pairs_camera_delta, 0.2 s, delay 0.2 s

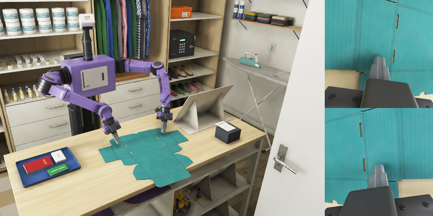R -265 203 1603, 36 91 22, -82 42 -39, 0. L 6 149 1738, -9 100 -1, -89 -9 -46, 0. Base. Camera 923, 4 -90 -44

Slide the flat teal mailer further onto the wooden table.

R: position x=-1 y=+5 z=+4 rotation rx=+0.1 ry=+0.2 rz=-0.5 grip=+1 | L: position x=-1 y=+7 z=+4 rotation rx=+0.0 ry=+0.0 rz=-0.1 grip=+1 | base forward=+0 left=+0 turn_left=+0.0
